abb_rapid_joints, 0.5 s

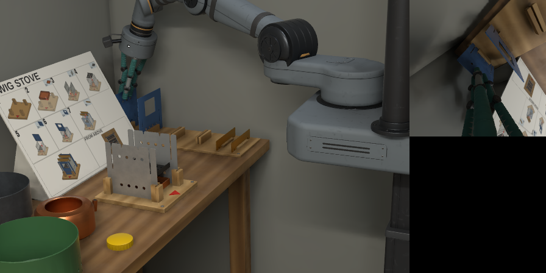R joints 9 15 65 40 -11 62 48, 788 -251 121, 36 -7 -93, -93 0 -36, 14. Torso joints 826. Base. Camera -261 1404 638, 41 -85 -32, -91 -42 -3
MoveAbsJ [9.0,14.9,65.2,40.5,-10.8,62.5,47.5], vmax, fine, tool0;
g_MoveTo 14.1;
Set_torso [826.3];
Set_base [0.0,0.0,0.0];

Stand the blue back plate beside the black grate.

MoveAbsJ [9.1,14.7,65.4,40.2,-10.8,62.3,47.8], vmax, fine, tool0;
g_MoveTo 0.0;
